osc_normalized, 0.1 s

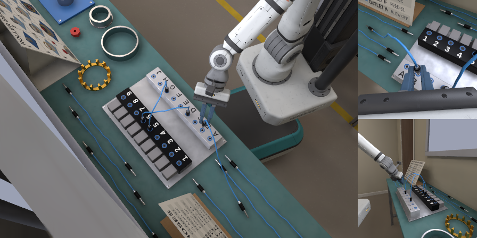R 453 173 122, 39 50 -77, 80 -60 2, 12. Base. Camera 719 547 1195, -16 -35 -92, -93 37 2

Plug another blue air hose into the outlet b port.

[0.000, 0.000, 0.000, 0.000, 0.000, 0.000, 0.99, 0.000, 0.000, 0.000]
